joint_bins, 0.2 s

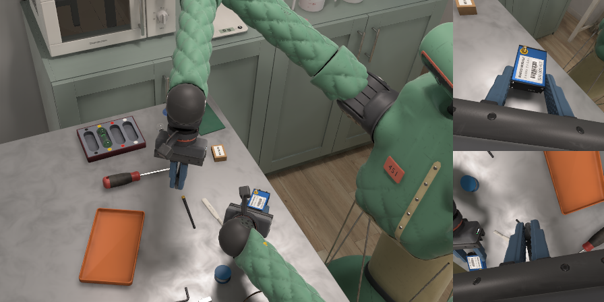R joints -39 126 51 118 112 -69 8, 686 -265 181, 19 14 -97, 70 -71 4, 9. L joints 89 23 -93 112 -36 58 -73, 492 -192 36, -70 -52 -49, -59 81 0, 45. Torso joints 534. Camera 1140 474 1164, -44 -55 -71, -81 58 6

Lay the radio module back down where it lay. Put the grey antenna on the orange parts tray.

115 128 130 115 115 154 119 0 126 128 126 129 126 127 126 81 127
